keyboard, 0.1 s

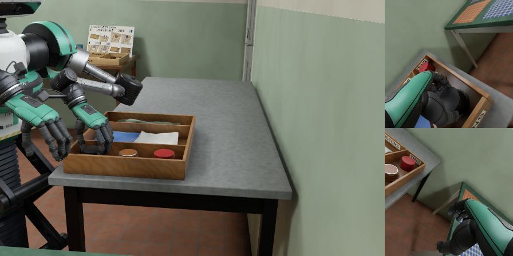R -317 335 810, 1 100 0, 100 -1 -10, 63, tips 15 8 125, 21 86 126, 3 86 125, -12 86 122, -27 88 109. L -284 433 1068, 1 100 -1, -90 1 44, 51, tips 14 -14 124, 21 -80 125, 3 -80 125, -13 -75 122, -28 -76 109. Base. Camera 1325, 1 32 95, 100 -3 0

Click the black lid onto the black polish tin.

L> x15
